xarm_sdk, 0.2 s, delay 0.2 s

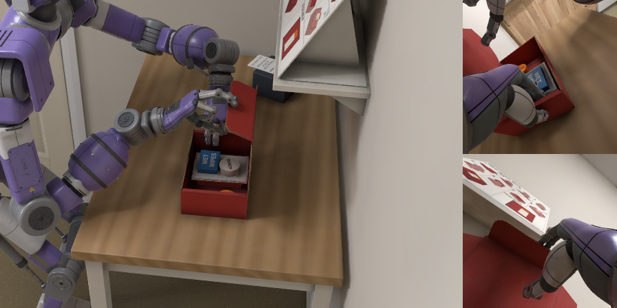R 524 -49 998, 96 1 -29, 29 0 96, 78, tips 15 0 124, 23 93 126, 6 92 126, -10 40 66. L 484 74 838, 0 0 -100, -8 100 0, 9, tips 15 -36 124, 24 -60 126, 6 -61 125, -10 -42 57. Base. Camera 612 -1300 1892, -4 78 -63, 99 9 4
right.set_servo_cartesian([524.0, -48.8, 997.6, 106.7, 0.1, 90.7])
right.set_gripper_position(689)
right.move_thumb(15.0, -0.3, 124.2)
right.move_index(23.2, 93.0, 125.9)
right.move_middle(6.1, 92.0, 125.6)
right.move_ring(-9.8, 40.1, 65.7)
left.set_servo_cartesian([483.9, 73.6, 838.0, 179.9, 0.0, -175.5])
left.set_gripper_position(82)
left.move_thumb(14.9, -36.2, 124.0)
left.move_index(24.3, -59.8, 126.0)
left.move_middle(5.8, -61.2, 124.7)
left.move_ring(-10.3, -42.2, 56.7)
base.move(0.0, 0.0, 0.0)

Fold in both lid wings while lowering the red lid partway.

right.set_servo_cartesian([497.8, -95.3, 1023.2, 107.4, 8.1, 94.2])
right.set_gripper_position(704)
right.move_thumb(15.1, -0.6, 124.0)
right.move_index(23.2, 94.4, 124.9)
right.move_middle(6.2, 93.5, 124.6)
right.move_ring(-9.8, 40.1, 65.8)
left.set_servo_cartesian([483.6, 76.4, 868.4, 181.0, 1.2, -174.9])
left.set_gripper_position(418)
left.move_thumb(14.8, -14.9, 124.5)
left.move_index(23.3, -79.4, 125.3)
left.move_middle(5.8, -82.1, 125.2)
left.move_ring(-10.3, -40.5, 63.8)
